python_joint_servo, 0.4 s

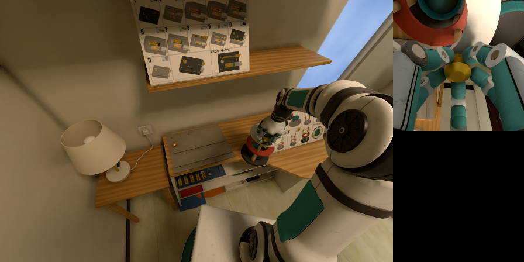R joints 7 12 111 0 57 -168, 529 -54 239, 0 0 -100, -95 33 0, 27, tips 0 -22 147, 20 -6 148, 12 17 147, -13 18 147, -21 -7 147. Torso joints 674. Camera 18 202 817, 64 13 -75, 20 -98 0
arm.servo_j([0.117, 0.204, 1.942, 0.002, 0.994, -2.929])
arm.gripper.move(0.027)
arm.move_thumb(0.000, -0.022, 0.147)
arm.move_index(0.020, -0.006, 0.148)
arm.move_middle(0.012, 0.017, 0.147)
arm.move_ring(-0.013, 0.018, 0.147)
arm.move_little(-0.021, -0.007, 0.147)
torso.move(0.674)

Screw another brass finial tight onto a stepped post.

arm.servo_j([0.115, 0.206, 1.944, 0.003, 0.991, -2.922])
arm.gripper.move(0.008)
arm.move_thumb(0.000, 0.009, 0.126)
arm.move_index(-0.021, 0.007, 0.113)
arm.move_middle(-0.012, -0.016, 0.114)
arm.move_ring(0.011, -0.015, 0.115)
arm.move_little(0.019, 0.006, 0.114)
